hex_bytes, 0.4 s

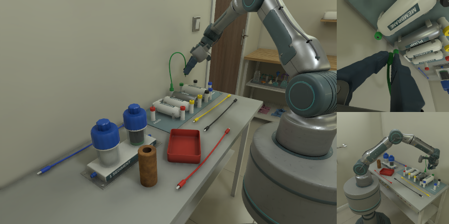R 102 346 1168, -54 84 -8, 3 -7 -100, 12. Base. Camera 508, 0 46 89, 100 0 0

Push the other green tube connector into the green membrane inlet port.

7E07A281578277F725FEC800800800
